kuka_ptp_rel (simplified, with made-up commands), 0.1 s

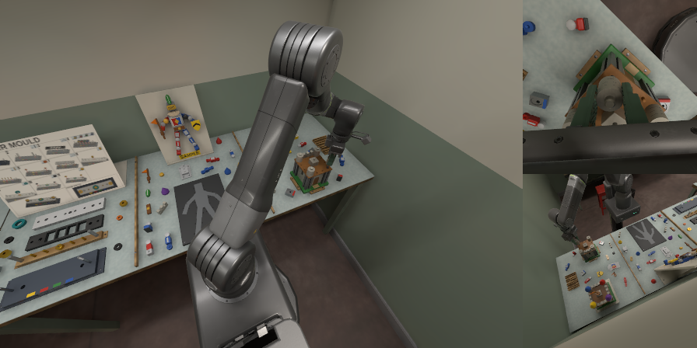R joints 59 47 74 0 58 -105, 294 -522 162, 1 -1 -100, -72 70 -1, 28. Torso joints 487. Base. Camera -99 -33 743, 58 -25 -77, -39 -92 0

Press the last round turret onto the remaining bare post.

GRIP(18.4)
